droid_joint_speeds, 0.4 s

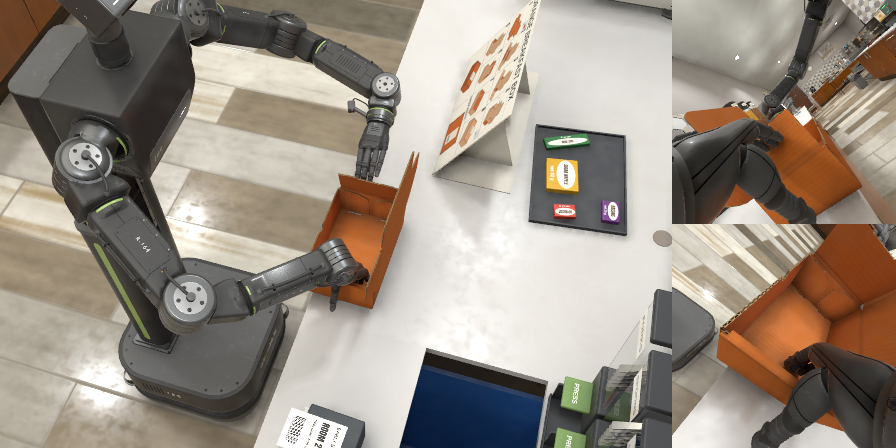R joints 64 33 -83 81 81 -62 -39, 521 -115 919, -1 -29 -96, 12 95 -29, 81, tips 13 -10 103, 18 88 105, 3 89 105, -10 90 102, -24 88 86. L joints 32 46 -40 82 128 -66 -88, 490 155 994, 4 -60 -80, -5 80 -60, 81, tips 13 10 103, 18 -90 104, 3 -90 106, -11 -91 102, -24 -88 86. Torso joints 840. Base. Camera 789 -849 2323, -20 53 -83, 95 30 -3

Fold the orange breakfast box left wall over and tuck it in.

[0.00, 0.00, 0.00, 0.00, 0.00, 0.00, 0.00, 0.00, 0.000, 0.000, 0.000, 0.000, 0.000, 0.000, 0.000, 0.000, 0.000, 0.000, 0.000, 0.000, 0.000, 0.000, 0.000, 0.08, -0.14, -0.04, -0.17, -0.01, -0.10, -0.06, 0.00, 0.000, 0.000, 0.000, 0.000, 0.000, 0.000, 0.000, 0.000, 0.000, 0.000, 0.000, 0.000, 0.000, 0.000, 0.000, 0.000, 0.000, 0.000, 0.000]
